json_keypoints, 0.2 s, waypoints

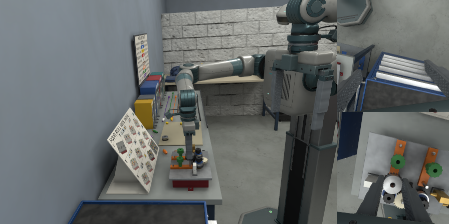R 637 60 145, 0 0 -100, -29 -96 0, 36. L 510 492 449, 0 0 -100, 0 100 0, 128. Base. Camera 994 969 684, -27 -91 -33, -95 30 -5
{"right": {"points": [636.9, 59.9, 264.5, 644.8, 86.3, 144.4, 628.5, 32.9, 144.6]}, "left": {"points": [510.3, 492.1, 568.5, 510.0, 565.9, 448.4, 510.1, 417.9, 448.7]}, "base": [0.0, 0.0, 0.000]}

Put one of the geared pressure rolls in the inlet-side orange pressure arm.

{"right": {"points": [636.1, 59.5, 254.6, 642.8, 81.1, 134.6, 629.2, 37.5, 134.7]}, "left": {"points": [510.0, 492.2, 568.4, 509.9, 566.1, 448.3, 510.0, 418.1, 448.6]}, "base": [0.1, 0.4, 0.000]}
